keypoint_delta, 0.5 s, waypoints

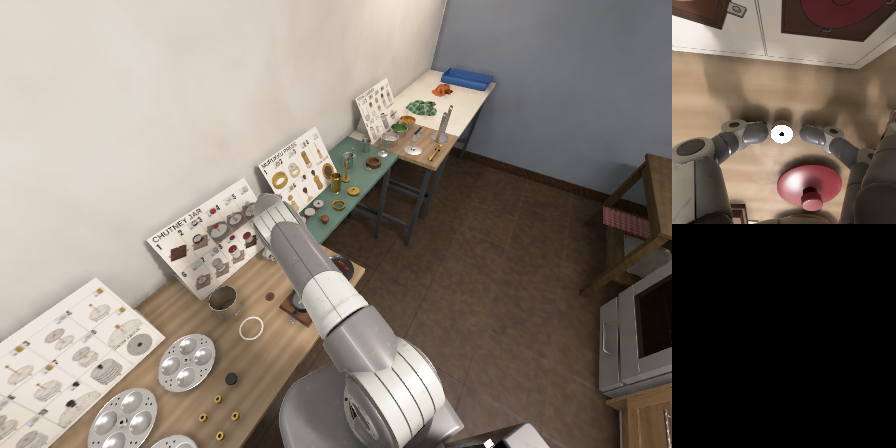R -244 971 726, 0 100 0, 56 0 83, 36, tips 0 -30 158, 30 125 156, 0 29 160, -30 123 159. Base. Camera 976, 0 74 67, 100 0 0

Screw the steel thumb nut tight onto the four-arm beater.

R500500500508500512491500488t500506500i500500500m500491500r500502498 B500500500
